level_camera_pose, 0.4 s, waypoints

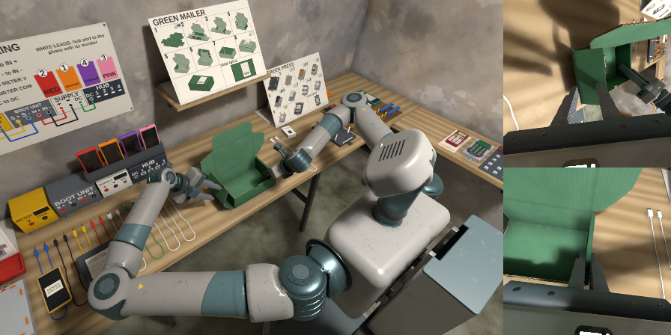R 91 915 865, -37 78 50, 80 -1 60, 9. L -126 852 700, 53 74 42, 58 -68 45, 40. Base. Camera 951, 2 71 70, 100 -2 0
R523729466463578550580499560009 L468713425553574542558432545040 B500500500

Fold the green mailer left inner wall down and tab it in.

R522730466463579549580500560004 L481716434551575543559433546059
